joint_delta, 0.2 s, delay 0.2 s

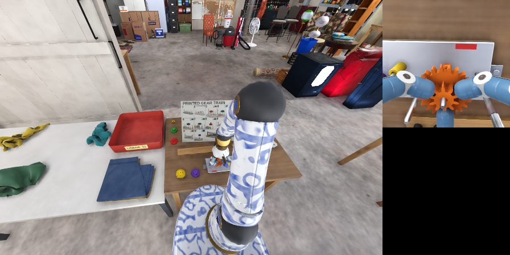R joints 8 22 -2 134 -5 25 -65, 372 -64 80, -3 -5 -100, 49 87 -5, 24, tips 0 -21 132, 16 9 132, -18 9 132. Torso joints 595. Base. Camera 19 142 779, 67 -8 -73, -11 -99 0

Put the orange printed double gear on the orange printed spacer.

R495577495499493423511485t500507496i492496496m509495495 B500500500
